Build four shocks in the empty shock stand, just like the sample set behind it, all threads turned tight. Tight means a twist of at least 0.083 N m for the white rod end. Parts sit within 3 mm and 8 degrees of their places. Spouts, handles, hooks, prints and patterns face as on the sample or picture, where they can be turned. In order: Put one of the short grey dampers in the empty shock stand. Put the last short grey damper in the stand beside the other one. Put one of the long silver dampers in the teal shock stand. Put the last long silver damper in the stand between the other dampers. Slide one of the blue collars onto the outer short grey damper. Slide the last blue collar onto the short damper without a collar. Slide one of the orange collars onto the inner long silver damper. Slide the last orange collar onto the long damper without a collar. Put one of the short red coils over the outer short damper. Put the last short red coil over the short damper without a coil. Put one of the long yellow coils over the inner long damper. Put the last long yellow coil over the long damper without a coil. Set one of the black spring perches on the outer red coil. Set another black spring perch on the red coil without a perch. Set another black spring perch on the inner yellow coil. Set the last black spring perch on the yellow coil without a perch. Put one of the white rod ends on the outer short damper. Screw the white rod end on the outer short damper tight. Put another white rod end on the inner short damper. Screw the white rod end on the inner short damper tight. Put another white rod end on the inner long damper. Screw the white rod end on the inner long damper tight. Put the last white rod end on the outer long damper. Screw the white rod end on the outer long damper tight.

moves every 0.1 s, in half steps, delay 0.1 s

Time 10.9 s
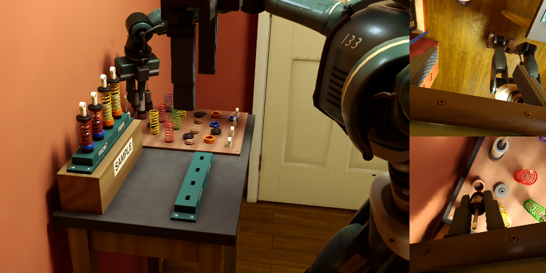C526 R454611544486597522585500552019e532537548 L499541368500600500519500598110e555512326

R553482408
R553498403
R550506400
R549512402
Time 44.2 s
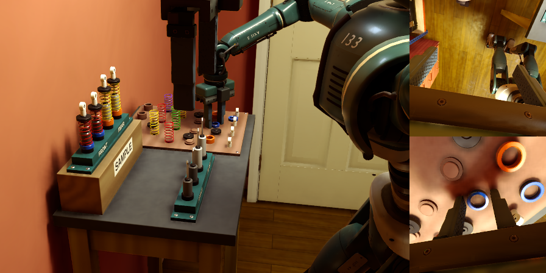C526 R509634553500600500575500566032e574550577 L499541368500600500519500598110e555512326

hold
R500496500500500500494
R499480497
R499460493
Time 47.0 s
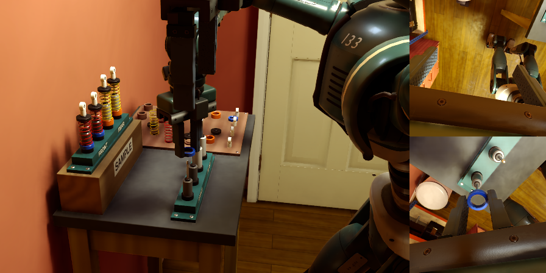C526 R494604450501600500575500566029e520531519 L499541368500600500519500598110e555512326

R500500500502500501500
hold
hold
hold
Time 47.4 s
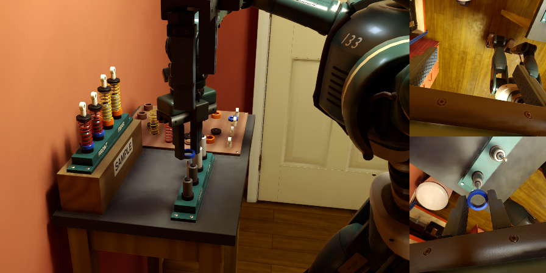C526 R494605450500600501575499566029e520531518 L499541368500600500519500598110e555512326

R499520502
R498542504
R500560504
R499562502
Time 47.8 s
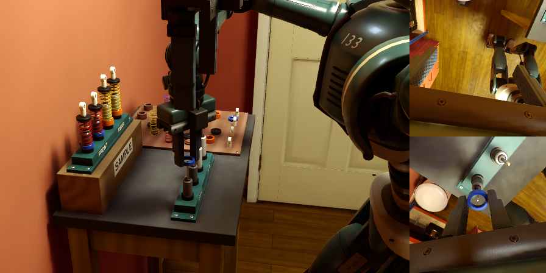C526 R494610450500600501575499566029e519533518 L499541368500600500519500598110e555512326

R500554500
R500544500
R500542500
R500542500
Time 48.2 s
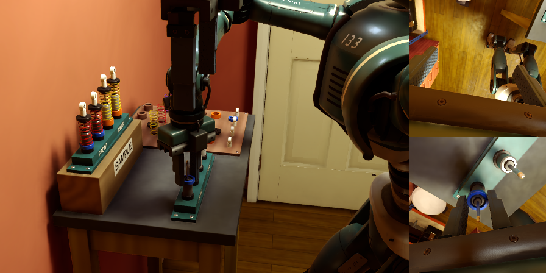C526 R494621450500600501575499566029e518539517 L499541368500600500519500598110e555512326

R500536500
R500526500
hold
hold
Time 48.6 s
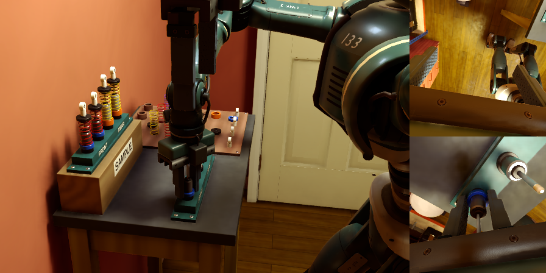C526 R494627450500600500575500566029e517544516 L499541368500600500519500598110e555512326

hold
R499506502500500500513
hold
hold
R500498500
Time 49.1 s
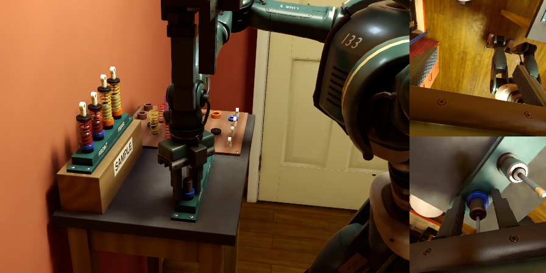C526 R494628450500600500575500566042e517544516 L499541368500600500519500598110e555512326

R500494500
R500478500500502500500
R500460500500504500500
R501434507500510500500e510458512
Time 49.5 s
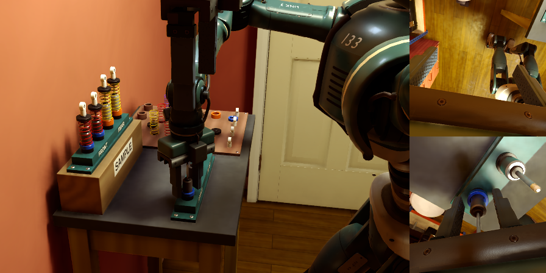C526 R493625450500600500576500565042e517543516 L499541368500600500519500598110e555512326

R501416516500518500500e517442520
R498408538500522500500e523442537
R498414555500522500500
R498432578500524500500
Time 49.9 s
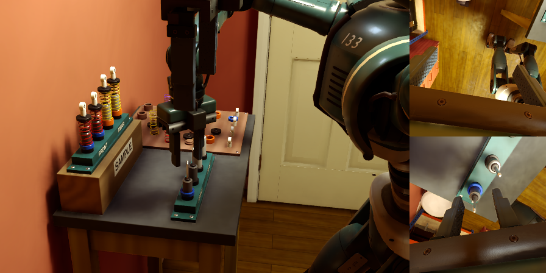C526 R493608456500600501583500555042e520533521 L499541368500600500519500598110e555512326

R499452592498524499500
R508472601498524499500
R518486604501524498500
R527500604501522498500
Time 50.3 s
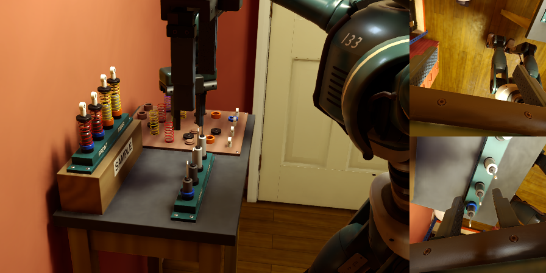C526 R494599475500600499592500540042e529527537 L499541368500600500519500598110e555512326

R534512604500524500500e564502581
R537522601500524500500e567506576
R538524596500522500500
R537526598503522499500
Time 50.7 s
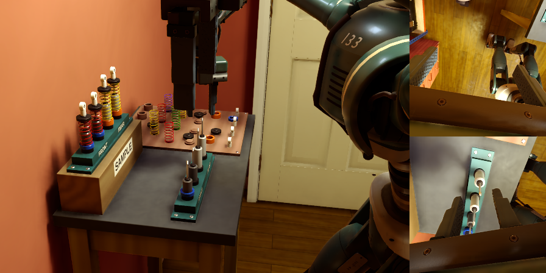C526 R501602496500600499597500524042e542528554 L499541368500600500519500598110e555512326

R537528598503524499500
R537530598501524498500
R534532599500524500500e580530549
R534532599500522500500e583530544
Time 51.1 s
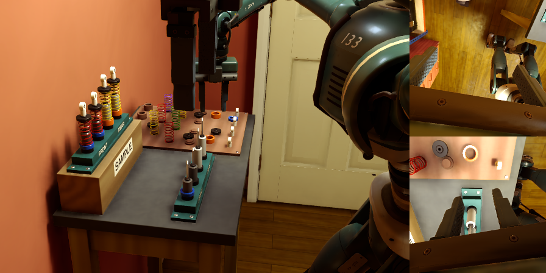C526 R508608517500600500600500507042e557534568 L499541368500600500519500598110e555512326

R533530596500522500500
R535532597500524500500e584550533
R534534599500524500500
R534534599501524498500
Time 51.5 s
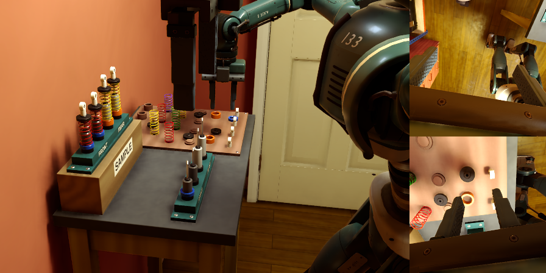C526 R515614538500600499599500490042e575542576 L499541368500600500519500598110e555512326

R531534595501522498500
R529534587502520501500
R525532577502518501500
R519526559500516500500
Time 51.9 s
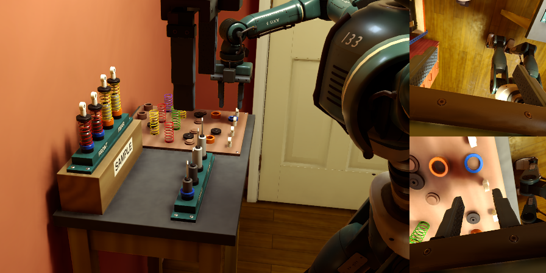C526 R521621557500600500597500475042e590550579 L499541368500600500519500598110e555512326

R512520538500510500500
R506512519
hold
hold
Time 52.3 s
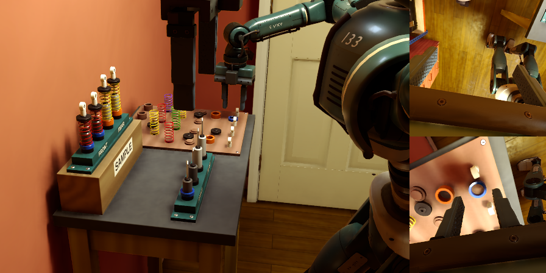C526 R523625565500600500595500469042e595552579 L499541368500600500519500598110e555512326

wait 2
R500512500501502498500
R498524499
R500534500
R500534500
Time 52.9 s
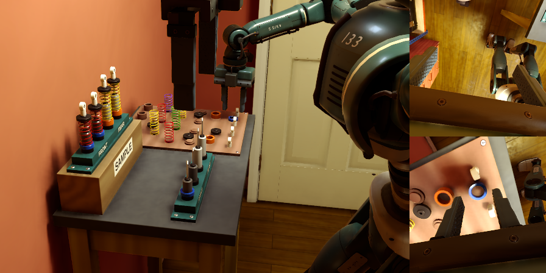C526 R523627564500600500595500468042e594552579 L499541368500600500519500598110e555511326

R500530500
R500522500
R500512500
R500504500
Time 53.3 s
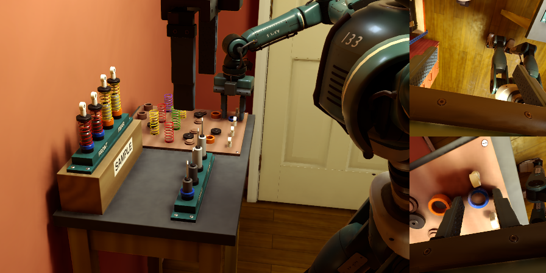C526 R523633564501600500595499468042e592552579 L499541368500600500519500598110e555511326

hold
hold
R500500500500500500484
hold
hold
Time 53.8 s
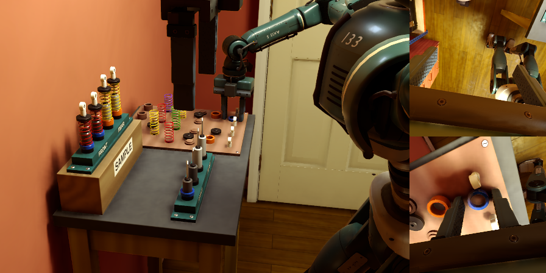C526 R523634564500600500595500468036e592552579 L499541368500600500519500598110e555511326

hold
R501490498500500500495
R501470498
R496450487
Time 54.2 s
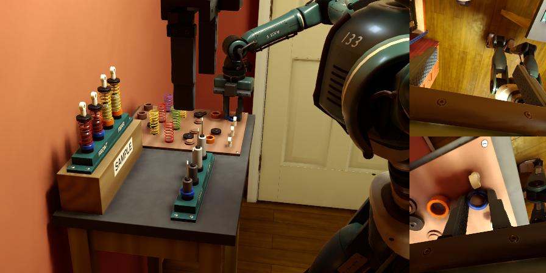C526 R523633564501600500595499468029e592552579 L499541368500600500519500598110e555511326

R490436468
R484434444
R478438425
R476446413
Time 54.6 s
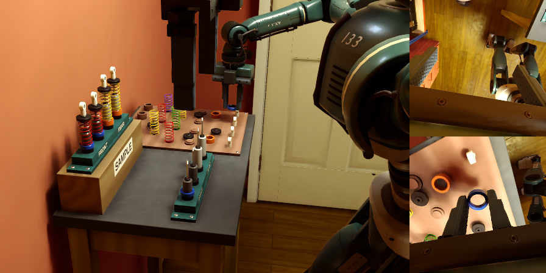C526 R521621558500600500595500468028e592551579 L499541368500600500519500598110e555511326

R475454406
R472460402
R472462402e425466483
R472464402e422462477
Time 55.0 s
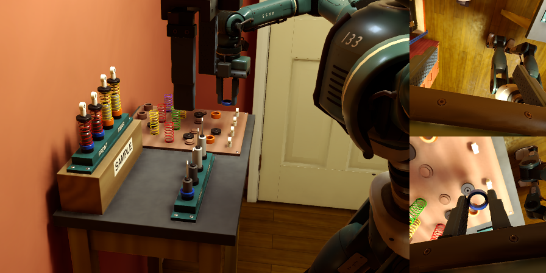C526 R516611539501600500595500468028e580546578 L499541368500600500519500598110e555511326

R472466399499500502500e417460468
R472468399e417462461
R472470399
R469472400500500500500
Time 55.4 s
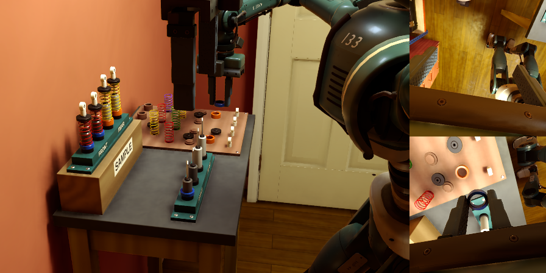C526 R511604518500600500595500468028e562538571 L499541368500600500519500598110e555512326

R470474398
R470478398
R471482397499500502500e427474428
R471492397e429478420
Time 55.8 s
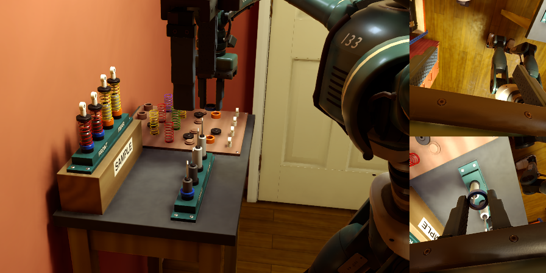C526 R505599496501600500595499468028e545532559 L499541368500600500519500598110e555512326

R469500396
R471512404
R476524413
R481528433
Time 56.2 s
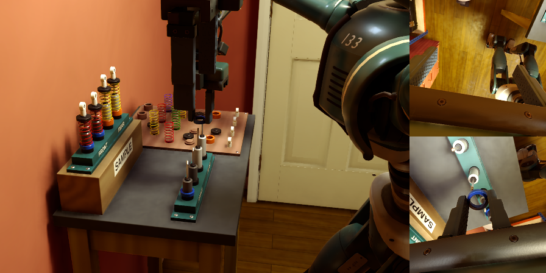C526 R499599475501600500595500468028e531529542 L499541368500600500519500598110e555512326

R488530458
R492522480
hold
R500502500
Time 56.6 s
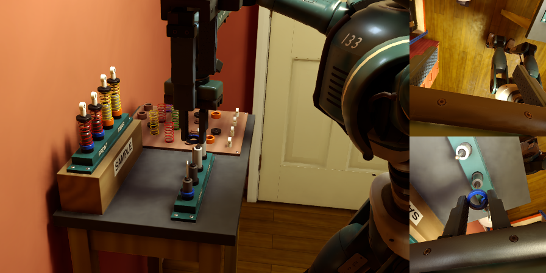C526 R496604465500600500595500468028e525533533 L499541368500600500519500598110e555512326

hold
hold
hold
R499520502
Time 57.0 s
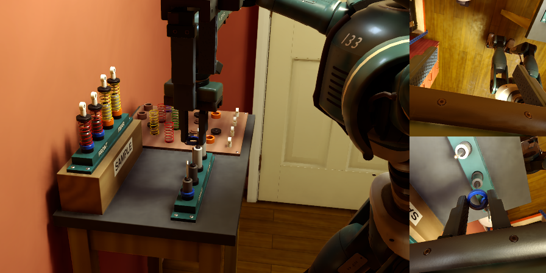C526 R496605464500600500595500468028e525533533 L499541368500600500519500598110e555512326

R499542502
R499560502
R499562502
R499554502e492520494
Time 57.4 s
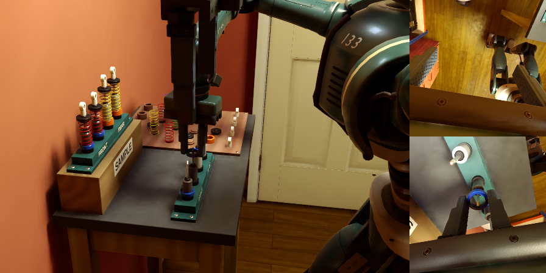C526 R496614465500600500595500468028e523537532 L499541368500600500519500598110e555512326

R500546500
R500542500
R500544500502500501500
R499536502
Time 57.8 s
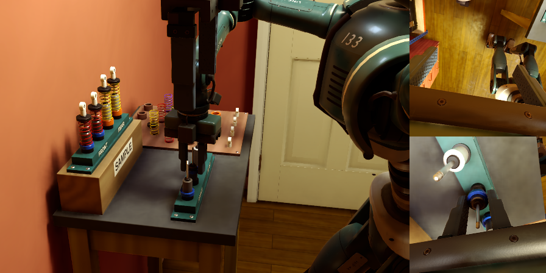C526 R496623465500600500595500468028e522541531 L499541368500600500519500598110e555512326

R500524500
R500512500
hold
hold
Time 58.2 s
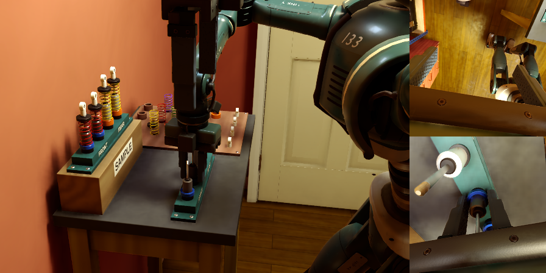C526 R496627465500600500595500468028e521544530 L499541368500600500519500598110e555512326

R502506501500500500514
hold
hold
hold
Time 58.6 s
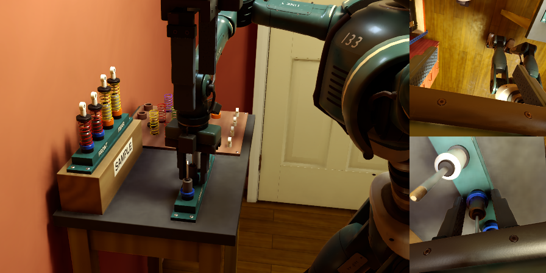C526 R496628465500600500595500468042e521544530 L499541368500600500519500598110e555512326

R500494500
R499478502497496501500
R500460504497492501500
R503442520495484502500
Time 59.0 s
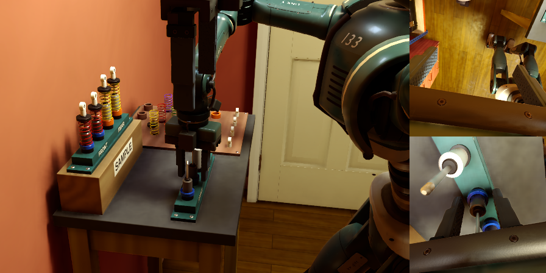C526 R496625465500600499595500470042e521543531 L499541368500600500519500598110e555512326

R509434539492478503500
R513442566490472502500
R516456585489468499500
R518470600489466499500
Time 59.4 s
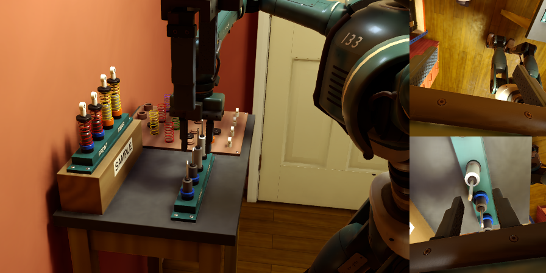C526 R498613475499600494599501487042e528538542 L499541368500600500519500598110e555512326

R518480604489466499500
R519490607488468498500e586514581
R518498604488468498500e584516569
R518502604488466498500
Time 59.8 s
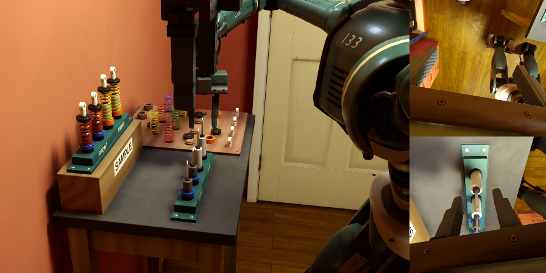C526 R501609497501599485599500510042e545540561 L499541368500600500519500598110e555512326

R515504605490466497500
R514510607491466495500
R514512607489466494500
R514514607489466494500
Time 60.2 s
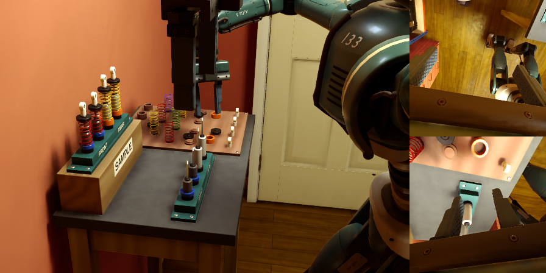C526 R504610519508597479594500533042e561545572 L499541368500600500519500598110e555512326

R514516607488466496500
R512518606489466494500e527510509
R512520606492466494500e512506504
R512522606492466494500e502508501
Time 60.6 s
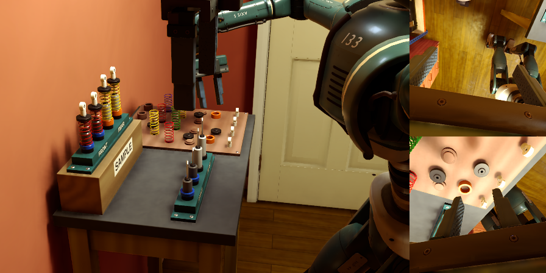C526 R507614542517595474584500555042e569549575 L499541368500600500519500598110e555512326

R514526602492466494500e494512499
R515528596492468494500e484510496
R513530583494472495500
R510528559496478495500
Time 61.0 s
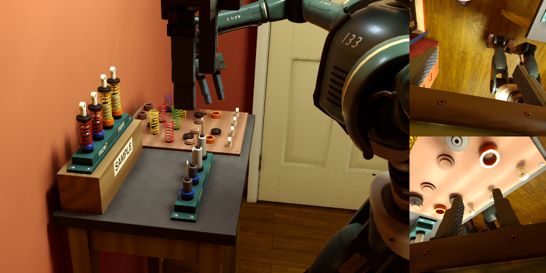C526 R510619563528592473569501572042e568551575 L499541368500600500519500598110e555512326

R504524536497486496500
R501514516501492498500
R500506504
hold
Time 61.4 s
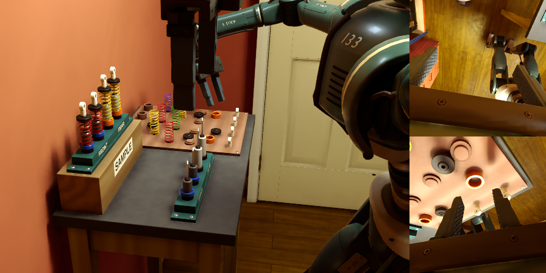C526 R510624570532591474562500578042e565553574 L499541368500600500519500598110e555512326

R500500500
R500502500
R500512500
R499526497
R499534497
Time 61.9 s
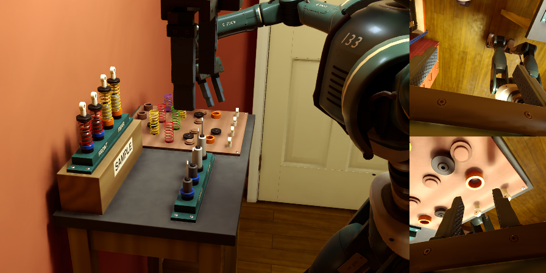C526 R511625570532591475562500578042e565553574 L499541368500600500519500598110e555512326

R500538500
R500532500
R500522500
R500512500
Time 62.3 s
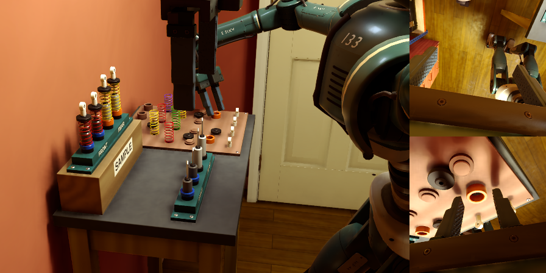C526 R511632569532591475562500578042e563556573 L499541368500600500519500598110e555512326

hold
hold
hold
R500500500500500500483
